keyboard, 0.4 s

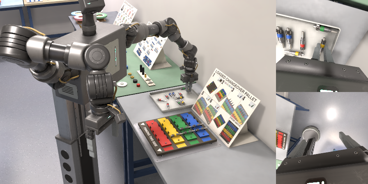R -116 645 820, 0 100 0, -52 0 -85, 110. L 336 1077 1946, 1 100 1, 95 -1 31, 13. Base. Camera 1107, -1 49 87, 100 1 0

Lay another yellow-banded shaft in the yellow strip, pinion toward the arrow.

L> a22 r30 s71 e38 x6
